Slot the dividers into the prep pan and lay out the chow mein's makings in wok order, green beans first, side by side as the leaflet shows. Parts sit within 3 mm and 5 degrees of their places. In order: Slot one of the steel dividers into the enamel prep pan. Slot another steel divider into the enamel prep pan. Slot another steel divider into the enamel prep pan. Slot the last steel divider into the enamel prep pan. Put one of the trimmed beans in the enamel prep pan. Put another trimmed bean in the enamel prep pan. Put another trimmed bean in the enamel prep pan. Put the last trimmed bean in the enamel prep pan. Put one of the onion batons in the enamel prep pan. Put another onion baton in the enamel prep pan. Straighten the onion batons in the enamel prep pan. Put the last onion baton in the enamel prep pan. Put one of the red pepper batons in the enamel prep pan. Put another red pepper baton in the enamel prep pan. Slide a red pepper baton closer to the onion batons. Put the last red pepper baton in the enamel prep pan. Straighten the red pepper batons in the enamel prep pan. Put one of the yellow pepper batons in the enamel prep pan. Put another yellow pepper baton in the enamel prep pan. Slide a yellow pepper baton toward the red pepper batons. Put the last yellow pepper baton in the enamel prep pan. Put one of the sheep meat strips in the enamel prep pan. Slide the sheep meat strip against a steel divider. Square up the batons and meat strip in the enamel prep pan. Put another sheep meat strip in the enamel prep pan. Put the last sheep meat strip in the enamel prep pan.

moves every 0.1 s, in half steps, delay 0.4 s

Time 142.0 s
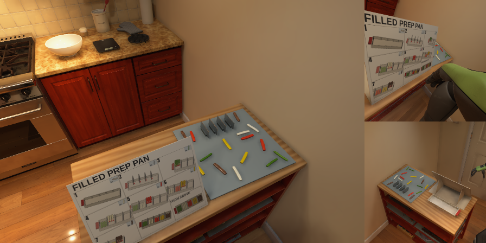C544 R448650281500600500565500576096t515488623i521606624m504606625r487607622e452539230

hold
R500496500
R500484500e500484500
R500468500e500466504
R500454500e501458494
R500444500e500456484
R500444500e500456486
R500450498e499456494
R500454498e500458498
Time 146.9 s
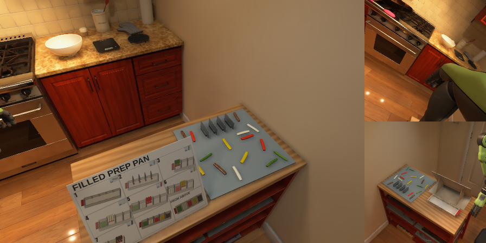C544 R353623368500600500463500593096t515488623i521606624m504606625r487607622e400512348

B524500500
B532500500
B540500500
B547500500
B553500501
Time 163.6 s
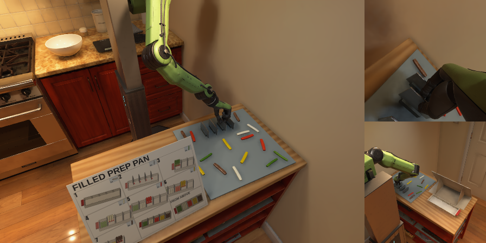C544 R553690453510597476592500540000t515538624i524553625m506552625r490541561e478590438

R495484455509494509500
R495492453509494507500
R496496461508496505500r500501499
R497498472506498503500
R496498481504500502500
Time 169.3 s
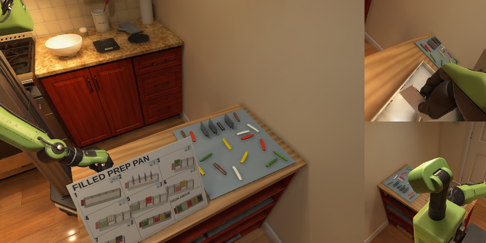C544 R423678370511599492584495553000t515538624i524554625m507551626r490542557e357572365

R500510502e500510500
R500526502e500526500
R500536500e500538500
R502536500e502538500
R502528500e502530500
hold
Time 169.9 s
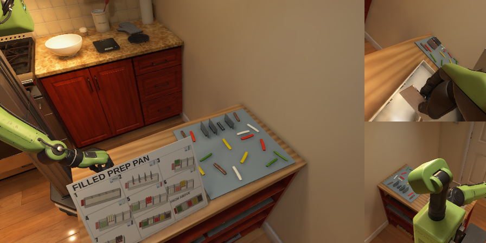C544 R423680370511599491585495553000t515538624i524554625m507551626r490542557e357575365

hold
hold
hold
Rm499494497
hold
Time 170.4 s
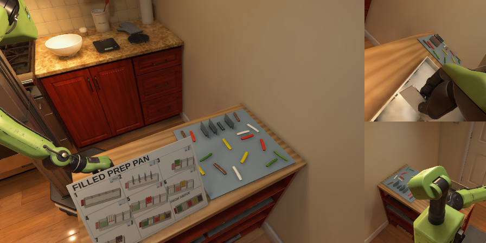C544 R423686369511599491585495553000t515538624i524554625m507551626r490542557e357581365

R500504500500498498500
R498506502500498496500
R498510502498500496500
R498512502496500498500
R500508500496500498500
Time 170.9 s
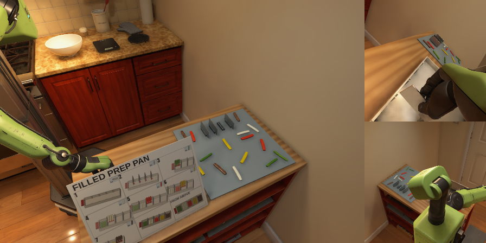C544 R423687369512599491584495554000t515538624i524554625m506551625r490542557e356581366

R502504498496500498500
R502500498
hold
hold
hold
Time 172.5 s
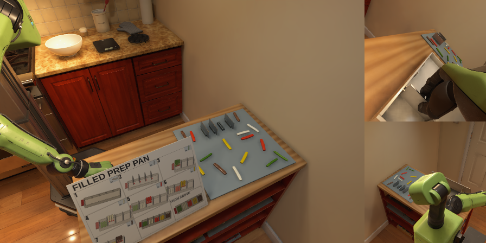C544 R423696370515598489584493554000t516538624i524554625m506551625r490542557e354591367

Rt500499500i500501500m500501500
Rt500497500i500503500m500503500
Rt500496500i500504500m500504500
Rt500493500i500507500m500510499r500499502
Rt500493500i500509500m500512499r500499505
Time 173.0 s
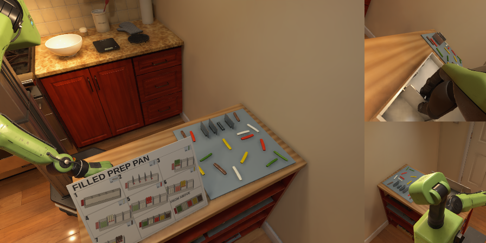C544 R423695369515598489584493554001t516537624i524554625m506552626r490542557e354591367

Rr500499505
Rt499497500r500499506
Rr500499505
Ri499501500
hold
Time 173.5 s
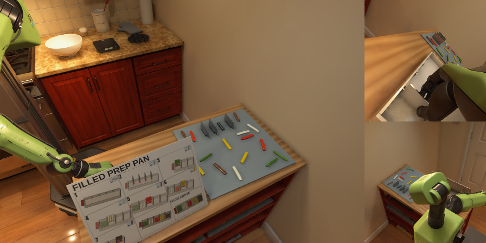C544 R423696369515598489584493554020t516529624i524564625m506564625r490541561e354591367

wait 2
R500496500
R500484500e500484500
R500466500e500468500
R500456502e500458500
R498458502e498460502
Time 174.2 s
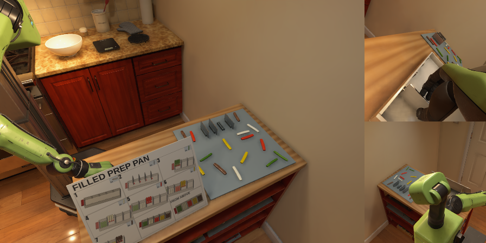C544 R423696369515598489584493554023t515528624i523566625m507566625r490540566e354591367

R498470502e498472502
hold
hold
hold
hold
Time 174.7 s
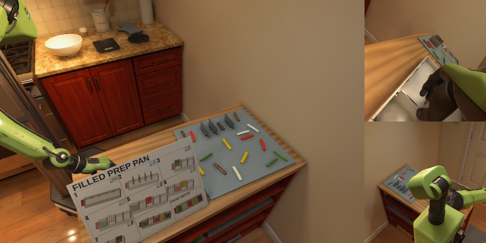C544 R423686369515598489584493554023t515528624i523566625m507566625r490540566e354582367

hold
R497498510500502502500
R494498519500502504500
R490498533499504508500
R485498545499508510500
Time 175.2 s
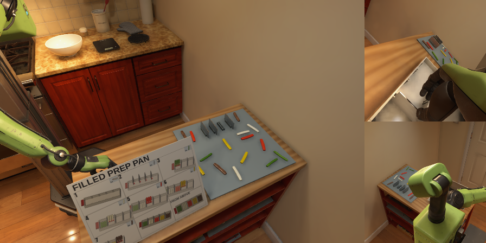C544 R423686369515598489584493554023t515528624i523566625m507566625r490540566e354581367

R480498552499512510500
R480496554499512510500
R481496548499512508500
R481496540501512506500
R485496528502510504500
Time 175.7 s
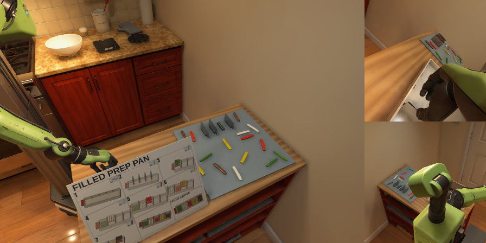C544 R419686379507599488587500549023t515528624i523566625m507566625r490540566e354578365

R490498519500506502500
R495498509500504502500
hold
hold
hold
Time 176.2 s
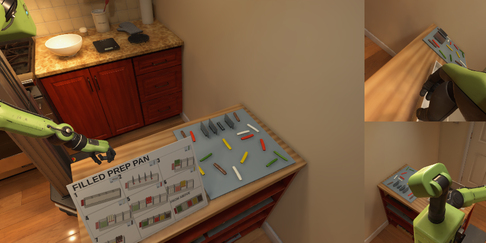C544 R415685389500599487592505540023t515528624i523566625m507566625r490540566e353578365

B501500500
B506500500
B513500500
B521500499
B527500499
B534500499
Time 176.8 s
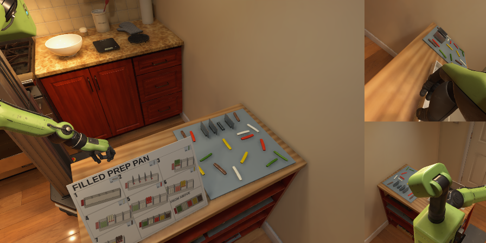C544 R415685389500599487592505539023t515528624i523566625m507566625r490540566e354577365

B539500500
B545500499
B550500499
B556500499
B559500499
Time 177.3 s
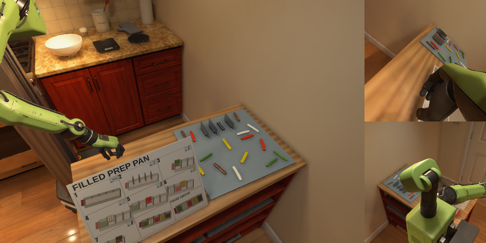C544 R428685395500599487592505539023t515528624i523566625m507566625r490540566e368577372

B563500499
B566500498
B569500498
B570500498
B571500499
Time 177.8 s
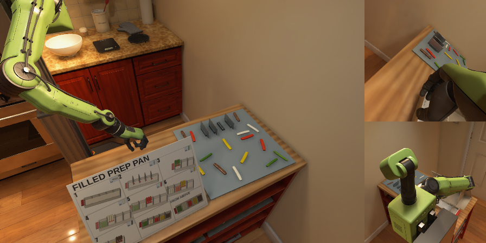C544 R451685406500599487592505539023t515528624i523566625m507566625r490540566e390577382

B572500499
B572500499
B570500498
B568500498
B566500498
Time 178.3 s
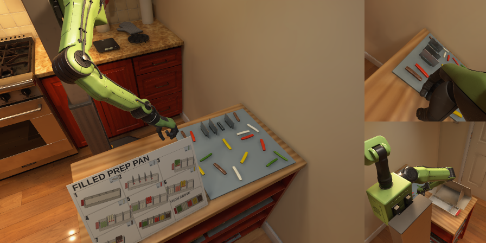C544 R489685423499599487592506538023t515528624i523566625m507566625r490540566e431577401

B563500499
B560500499
B556500499
B551500499
B545500499
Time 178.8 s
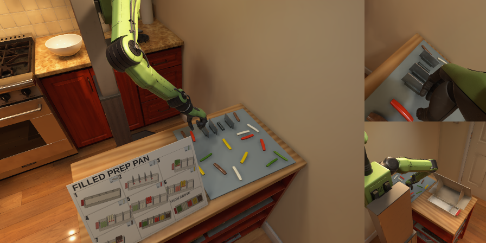C544 R523685438499599487592506538023t515528624i523566625m507566625r490540566e464577416

B540500499
B534500499
B527500499
B520500500
B514500500
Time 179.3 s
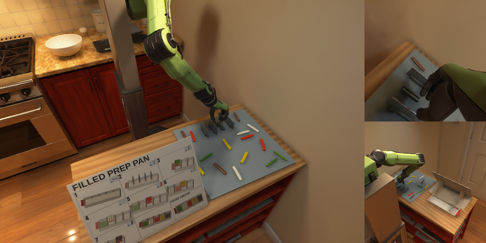C544 R549685449499599487593506537023t515528624i523566625m507566625r490540566e488577427

B507500500
hold
hold
R502502504498500498500
R509508511495498493500
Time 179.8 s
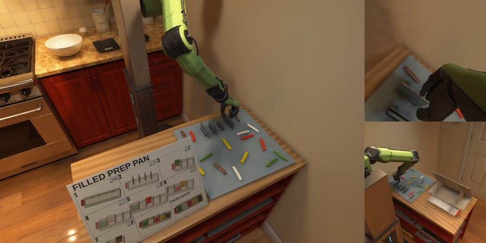C544 R559685454499599487593506537023t515528624i523566625m507566625r490540566e497577431

R514516518493496491500
R516522520491498489500
R512528517491498491500
R509532513493498493500
R505530509494500495500
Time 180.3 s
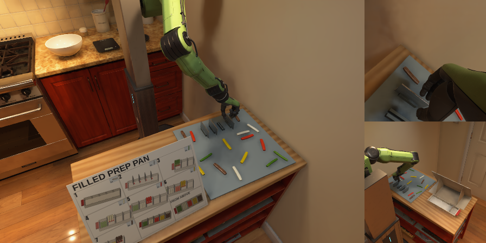C544 R560686455502599485592504538023t515528624i523566625m507566625r490540566e494582433

R503522506
R502512502
R500504500500500500500
hold
hold
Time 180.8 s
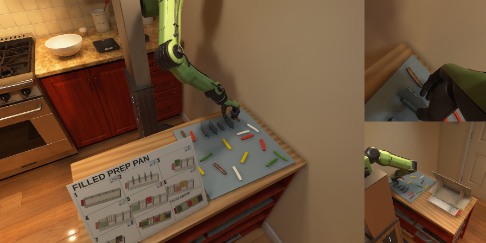C544 R563693459509597478592500539023t515528624i523566625m507566625r490540566e488595441

Rt500504500i500496500m500496500
hold
Rt500504500i500495500m500496500
Rt500504500i500495500m500496500
Ri500495500m500496500
Rt500503500i500495500m500496500
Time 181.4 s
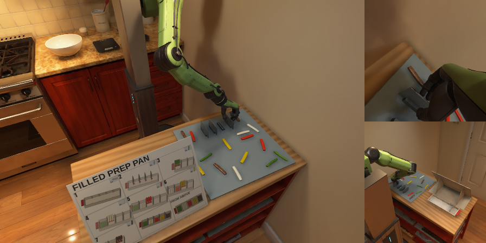C544 R563694459510597478592500539019t515530624i523564625m507564625r490540566e488596441

Rt500504500i500495500m500496500
Ri500495500m500496500
Rt500504500i500495500m500496500
Rt500504500i500496500m500495500
Rt500504500i500499499m500495500
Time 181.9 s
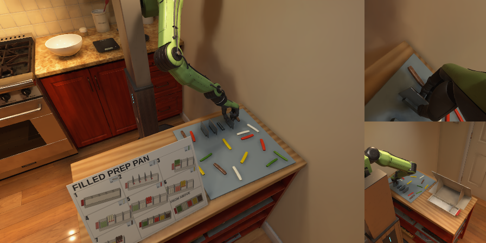C544 R563694459510597478592500539008t515535624i523557625m506558625r490540566e488596441

Rt500503499i499497499m500499500
Rt501508497i499495498m499498498r500500497
hold
R500496500t501509497i499493498m499496498r500500497
R500484498r500500497
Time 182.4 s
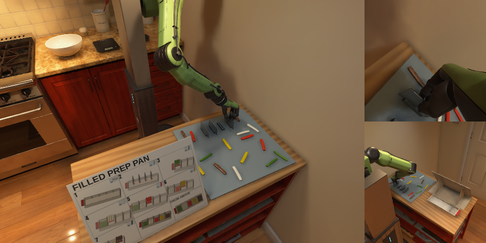C544 R563694459510597478592500539000t515538625i524553626m507553626r490540566e488596441

R500470496502498504500
R500456498501498506500r500500497
R502446498499498508500
R504440496499498512500i498495498r500501497
R510448485497498512500
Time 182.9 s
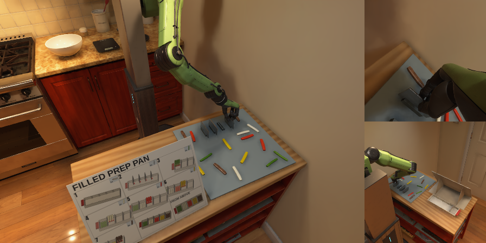C544 R563692458509597478592500539000t515539624i524552626m506553625r490540561e490592438

R522468462497494508500
R526484451498492504500r500501499
R523492452500494502500
R518496462502496500500
R513496471
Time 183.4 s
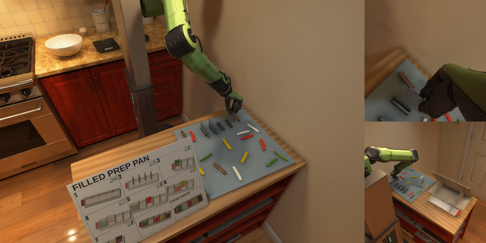C544 R565679455501597477591509541000t515539624i524552626m506553625r490541558e505571430

R508498483
hold
hold
hold
B499500500
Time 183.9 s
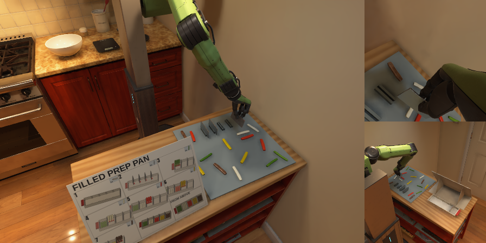C544 R570677444501597478589510545000t515539624i524552626m506553625r490542557e510567430

B494500499
R500500502500498500500 B486500499
R496498500 B479500500
B472500500
B465500500
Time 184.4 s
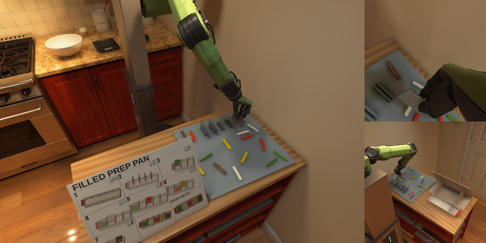C544 R570677444501597477589510545000t515539624i524552626m506553625r490542557e510567430

B458500500
B453500500
B448500500
B443500500
B438500500
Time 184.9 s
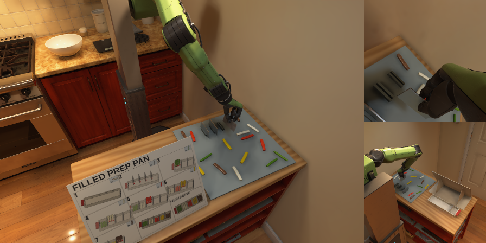C544 R554677437501597477588510546000t515539624i524552626m506553625r490542557e494567422

B435500500
B433500500
Rt500508497r500501500 B431500500
B429500500
B428500500
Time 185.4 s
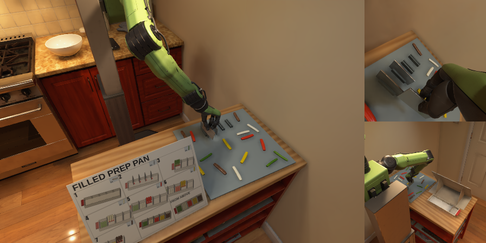C544 R525677424501597477588510546000t515539624i524552626m506553625r490542557e465567409

B429500499
B430500499
B432500500
B435500500
B437500500
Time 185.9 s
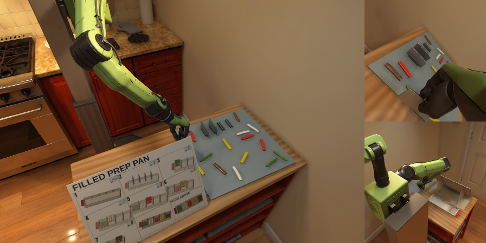C544 R489677408501597478589510546000t515538624i524552626m506553625r490543557e429567394

B441500500
B446500500
B451500500
B457500500
B463500500
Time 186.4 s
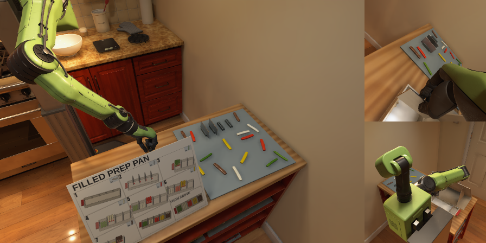C544 R456677393501597478589509546000t515538624i524552626m506553625r490543557e396567379

B469500500
B476500500
B483500499
B490500499
R504500502
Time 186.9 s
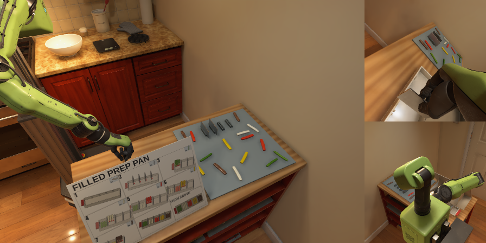C544 R436677384501597478589509545000t515538624i524552626m506553625r490543557e376567370

hold
hold
hold
hold
R503500494502502498500
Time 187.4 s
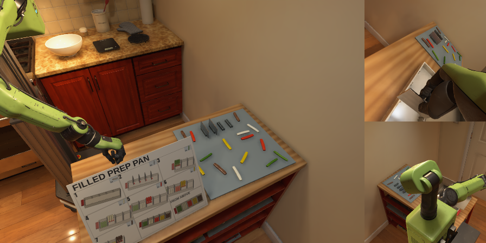C544 R431677382501597478589509545000t515538624i524552626m506553625r490543557e371567368

R509502489506504497500
R516504484513504493500
R519506478515506492500
R515506477515506490500
R510506481515506492500
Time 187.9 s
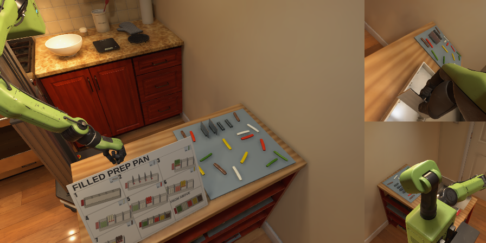C544 R432677381502598480589507544000t515538624i524552626m506553625r490543557e370568368

R507504489511506493500
R507502495507504495500
hold
R500500498
hold
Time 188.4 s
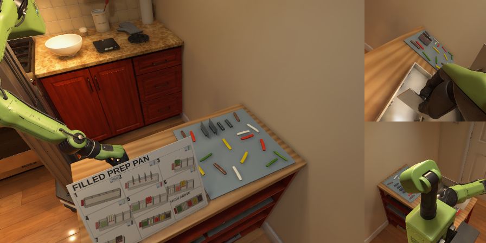C544 R436679376509599493592495540000t515538624i524552626m506553625r490543557e366575370

hold
hold
R500508502e500510500
R500524502e500524500
R500532500e502534500
R502530500e502530500
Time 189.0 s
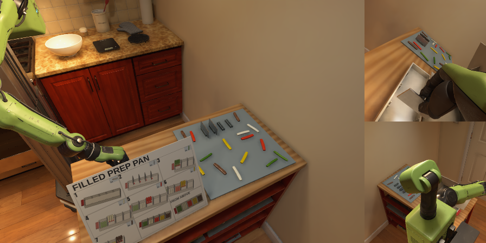C544 R436679376510599494592494539000t515538624i524552626m506553625r490543557e365576370

R502516500e502518500
hold
hold
hold
hold
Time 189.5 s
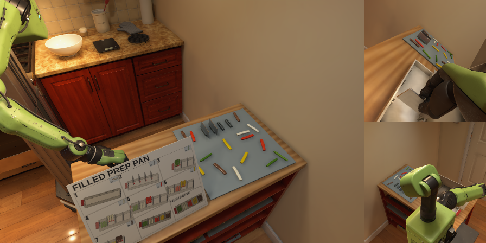C544 R437686376510599494592493539000t515538624i524552626m506553625r490543557e365583370

R500502500502500498500
R500504500
R498508502496500498500
R498512504492500497500
R500510502494500497500
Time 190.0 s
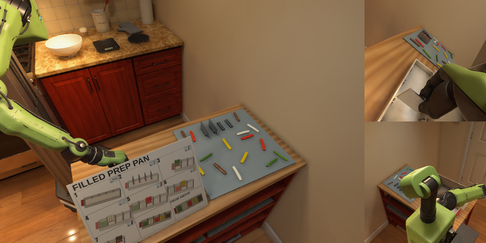C544 R437686376510599494592493539000t515538624i524552626m506553625r490543557e365583370

R502504498496500498500
R502502498
hold
hold
hold
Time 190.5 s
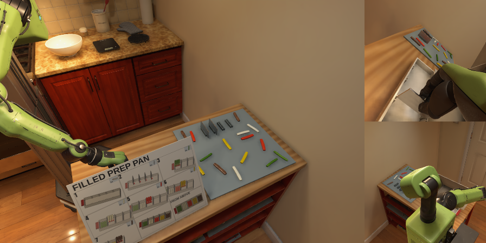C544 R436688376512599491592492539000t515538624i524552626m506553625r490543557e363586371

R500504500
R500516500e502516500
R502528500e502528500
R502532500e502534500
R502526498498500500500e500526500
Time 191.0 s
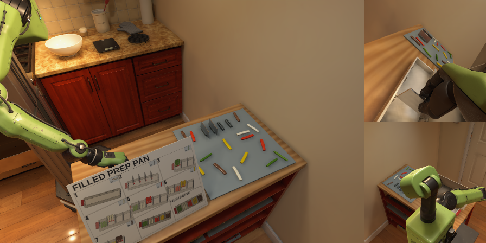C544 R437689376513599491592492539000t515538624i524552626m506553625r490543557e363587371

hold
hold
hold
R500500498
hold
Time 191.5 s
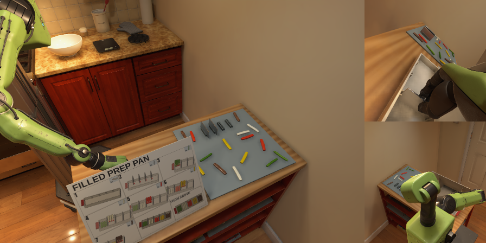C544 R437695376513599490592492539000t515538624i524552626m506553625r490543557e363594371

Rt500505499i499496499m500497499
Rt500501500i500499500m500499500
Rt500499500i500501500m500501500
Rt500498500i500504500m500503500
Rt500497500i500506501m500504500
Rt500495500i500507500m500506500r500500501
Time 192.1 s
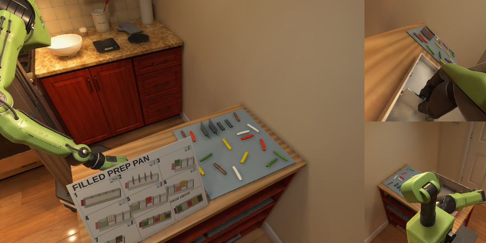C544 R437695376513599490592492539000t515538624i524552626m506553625r490543557e363593371

Rt500491500i500511499m500510500r500498504
Rt500494500i500509499r500499505
Rr500499505
Ri500502500r500499505
hold
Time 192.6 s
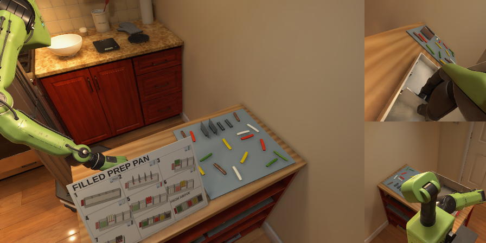C544 R437695376513599490592492539013t515532624i524560626m506560625r490543558e363593371

Rr500499503
hold
hold
R500498500
R500486500e500488500
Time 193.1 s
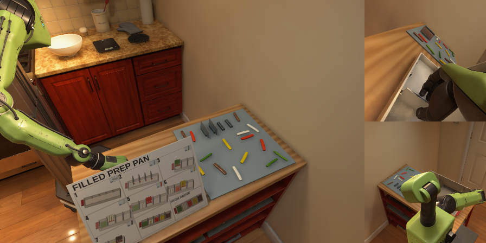C544 R437695376513599490592492539022t515528624i524566625m506566625r490540566e363593371

R498470500e500470500
R498458502e500458500
R498458502e498458500
R498468502e498468500
R500484500
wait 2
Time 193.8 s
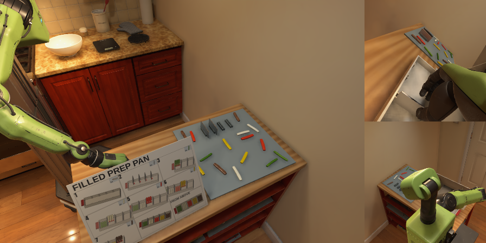C544 R437688376513599490592492539022t515528624i524566625m506566625r490540566e363585371

R500500500
hold
R498498502
R491498509502498502500
R482500518502498504500
